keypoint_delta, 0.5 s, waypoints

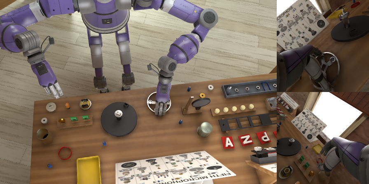R -313 903 476, 10 98 -19, 47 -21 -85, 36, tips 15 21 124, 24 72 125, 6 72 125, -10 40 66. L 132 1134 533, 0 100 0, 10 0 99, 96, tips 16 19 119, 21 -111 121, 4 -110 124, -13 -107 122. Base. Camera 1147, 2 89 46, 100 -3 0

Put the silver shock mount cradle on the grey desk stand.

R500500500498501503502499496t500500500i500500500m500500500r500500499 L486449493516499499484500504t497485504i500511504m500512502r501505501 B500500500
